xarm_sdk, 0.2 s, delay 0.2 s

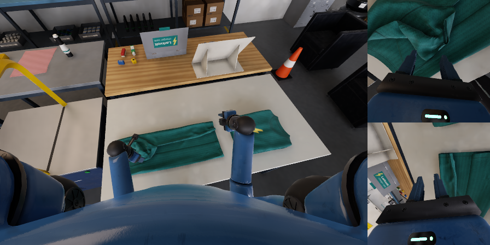R 500 -206 226, 63 13 -77, -75 -15 -64, 28. L 332 268 72, 14 -9 -99, -54 -84 0, 60. Base. Head 0 60. Camera 97 0 873, 50 0 -87, 0 -100 0
right.set_servo_cartesian([499.6, -205.9, 226.0, -140.2, 0.1, -78.3])
right.set_gripper_position(249)
left.set_servo_cartesian([332.3, 267.9, 71.8, 179.8, -9.7, -32.8])
left.set_gripper_position(541)
base.move(0.0, 0.0, 0.0)
head.move(0.1, 59.9)

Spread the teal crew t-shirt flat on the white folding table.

right.set_servo_cartesian([499.7, -205.8, 226.0, -140.1, 0.1, -78.3])
left.set_servo_cartesian([331.6, 267.8, 52.3, 180.0, -8.5, -32.8])
left.set_gripper_position(686)
base.move(0.1, 0.0, 0.0)
